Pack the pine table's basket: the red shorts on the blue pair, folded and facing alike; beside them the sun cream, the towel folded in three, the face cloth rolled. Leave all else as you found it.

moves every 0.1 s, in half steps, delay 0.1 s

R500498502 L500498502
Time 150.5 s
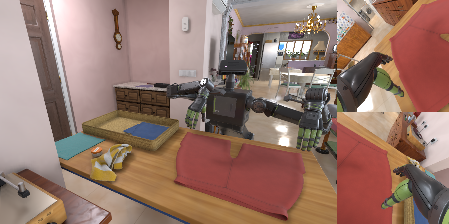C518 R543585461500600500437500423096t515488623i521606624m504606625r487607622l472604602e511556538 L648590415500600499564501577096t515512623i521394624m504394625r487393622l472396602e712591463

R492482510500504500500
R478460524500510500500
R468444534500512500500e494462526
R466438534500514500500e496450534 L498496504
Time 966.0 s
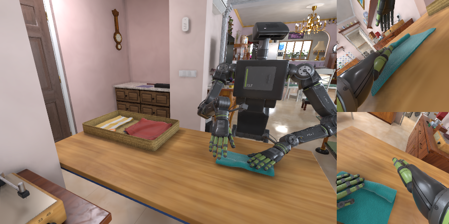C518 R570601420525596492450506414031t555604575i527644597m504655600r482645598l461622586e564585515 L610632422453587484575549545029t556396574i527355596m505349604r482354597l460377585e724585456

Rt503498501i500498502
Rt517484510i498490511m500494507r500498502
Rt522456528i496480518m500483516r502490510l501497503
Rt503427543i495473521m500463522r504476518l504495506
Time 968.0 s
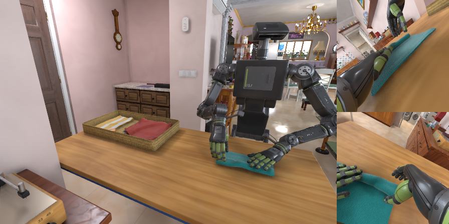C518 R569611424523597488450501413071t515505625i521591626m504590625r488590621l472591608e565590524 L610631422453587484575549545029t556396574i527355596m505349604r482354597l460377585e724585456

R500518500t500504500m500498500
R500516500t500498500m500499500
R500514500
R502512502
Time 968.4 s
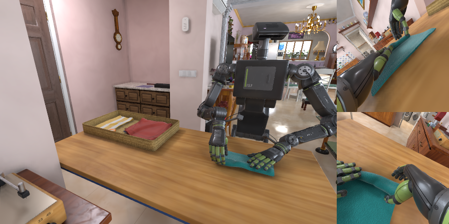C518 R569616424523596487450500413067t515507624i521589626m504588625r488590621l472591609e566590525 L610631422453587484575549545029t556396574i527355596m505349604r482354597l460377585e724585456

R502510502
R502508502
R500506502
hold
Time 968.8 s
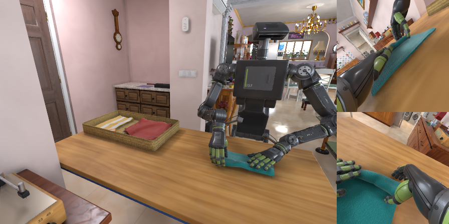C518 R569618424523596487450500413069t515505625i521589626m504588625r488590621l472591609e566591526 L610631422453587484575549545029t556396574i527355596m505349604r482354597l460377585e724585456

hold
hold
R500498502500500502500t500511500i500490500m500488500r500488500l500486501 L500498500
R500496500 L498500498
R498496498t500511500i500490500m500488500r500488500 L498500496
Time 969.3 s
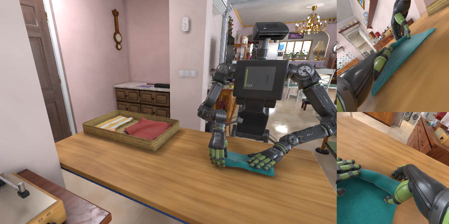C518 R569619424523597487450500413065t515507625i521587626m504586625r488587621l472588609e567591526 L610631422453587484575549545029t556396574i527355596m505349604r482354597l460377585e724585456

R498498496t500503500r500495500 L496500496
R498498496t500502500i500495500r500496500 L496500494
R498498496t500503500i500496500r500498500 L494500494
R498498498t500501500m500499500r500494500l500495500 L494498494
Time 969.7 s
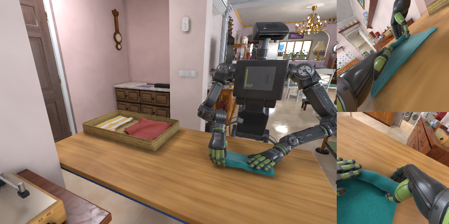C518 R568619423522597487450500413045t515516625i521577626m504574625r488575621l472577610e566591525 L609632421453587484575549545029t556396574i527355596m505349604r482354597l460377585e723585455

R498498498t500507499i500495499m500496499r500494500l500493500 L496498494
R496498496t501513498i500493499m500494499r500494500 L496500494
R496498496t500510498r500496500l501496500 L496500494
R498496496t500505499m500497500r500496500l501497500 L496500494
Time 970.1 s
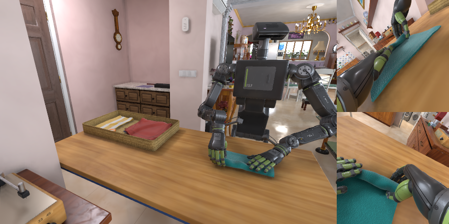C518 R568619422522597487450500413033t515523624i521571625m504571625r488569621l472571610e566590524 L608632419453587484575549545029t556396574i527355596m505349604r482354597l460377585e721585454

R498496496t500499500m500497500r500496500l500496500 L496498494r500499499
R498498496t500498501l500496500 L494498494
R498498496t500497501r500497500 L496500496
L498500498
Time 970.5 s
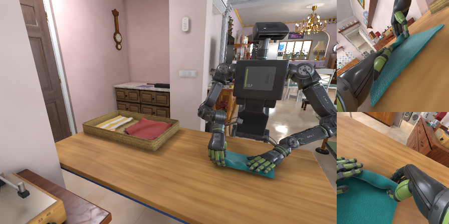C518 R567619421522597487450500413025t516527623i521568625m504567625r488564622l472566610e566590523 L607632417453587484575549545029t556396574i527355596m505349604r482353596l460377585e720585453

Rl500499500
hold
Rt500499500
R500498504498500502500
R502496506488500506500 L500498502500500498500
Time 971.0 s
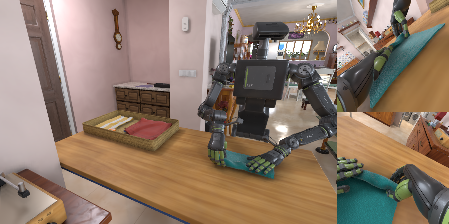C518 R567619420522597487450500413027t516525624i521568625m504566625r488562622l472565610e566590523 L606633417453587484575549545029t556396574i527355596m505349604r482353596l460377585e719585452

R504496510480500510500
R506494514476500514500m500500501 L500496502500502500500
R506494514476500514500
R506496512480500510500
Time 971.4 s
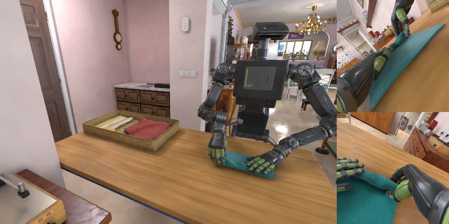C518 R567618421515596476451486414028t515524624i521568625m504566625r488562622l472564610e568593529 L606633417453587484575548545029t556396574i527355596m505349604r482353596l460377585e719584452

R506496510484500508500l500499500 L502498502
R506496508486500508500r500499500
R506494508488500506500
R506496510488500506500 L502498504
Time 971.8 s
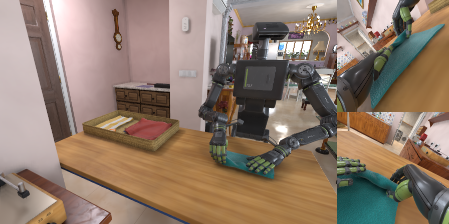C518 R568617423508593463452471417028t515524624i521568625m504566625r488562622l472564610e570595536 L607632417453587485575548545029t556396574i527355596m505349604r482353596l460377585e719584451

R506496510488500506500
R506496510492500504500 L502498504
R504496508496500502500 L502498504
R504496508 L502498506
